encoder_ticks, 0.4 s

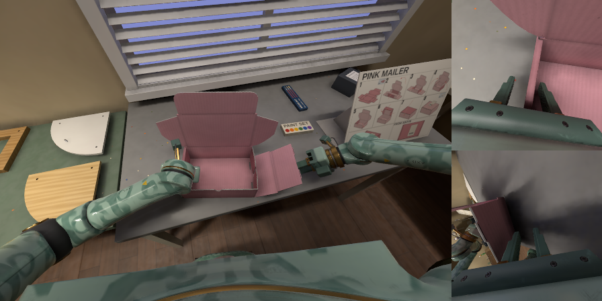R joints 71 72 -103 100 153 -44 -1, 392 -265 39, 7 76 -64, -5 -64 -77, 27. L joints 38 27 -67 116 45 -120 99, 440 116 30, 54 13 -83, -10 -97 -21, 49. Torso joints 300. Base. Head -6 56. Camera 150 -8 563, 56 -6 -83, -11 -99 0
2851,2870,871,3187,3794,1546,2031,27,2477,2350,1288,3371,2557,683,3170,49,300,0,0,2048,1979,2686

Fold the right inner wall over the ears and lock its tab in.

2852,2863,872,3184,3791,1547,2035,27,2477,2354,1269,3355,2519,714,3170,49,299,0,0,2048,1979,2686
